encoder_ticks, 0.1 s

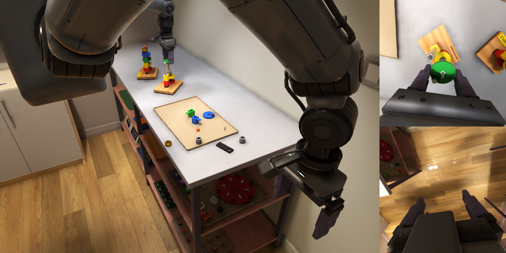R joints -14 124 -18 115 -46 17 120, 345 -524 258, 0 0 -100, 0 -100 0, 94. L joints 87 56 -110 47 -71 14 89, 515 609 165, 1 0 -100, -8 100 0, 57. Torso joints 729. Base. Camera 23 -733 686, 34 75 -57, 90 -43 -3
1885,3459,1847,3352,1522,2242,3418,94,3034,2681,797,2581,1237,2207,3056,57,729,0,0,2048

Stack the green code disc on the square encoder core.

1885,3459,1848,3352,1522,2242,3418,94,3033,2677,795,2573,1235,2211,3051,48,729,0,0,2048
